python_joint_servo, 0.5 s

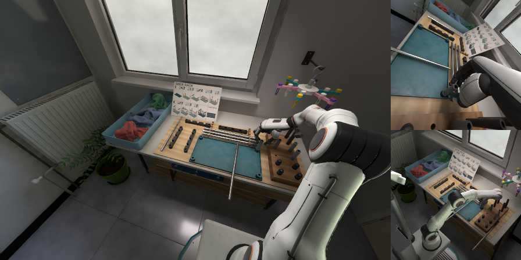R joints 19 35 80 19 80 -127, 684 -65 113, 1 2 -100, 38 92 2, 26, tips 21 44 176, 33 91 178, 9 92 178, -14 58 83, -31 57 75. Torso joints 458. Base. Camera 22 180 731, 70 22 -68, 29 -96 0
arm.servo_j([0.328, 0.615, 1.403, 0.325, 1.403, -2.213])
arm.gripper.move(0.026)
arm.move_thumb(0.021, 0.044, 0.176)
arm.move_index(0.033, 0.091, 0.178)
arm.move_middle(0.009, 0.092, 0.178)
arm.move_ring(-0.014, 0.058, 0.083)
arm.move_little(-0.031, 0.057, 0.075)
torso.move(0.458)
base.move(0.000, 0.000, 0.000)

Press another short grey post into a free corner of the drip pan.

arm.servo_j([0.384, 0.585, 1.333, 0.242, 1.542, -2.238])
arm.gripper.move(0.028)
arm.move_thumb(0.021, 0.042, 0.176)
arm.move_index(0.034, 0.091, 0.178)
arm.move_ring(-0.014, 0.058, 0.092)
arm.move_little(-0.031, 0.056, 0.084)
base.move(0.000, 0.000, 0.001)
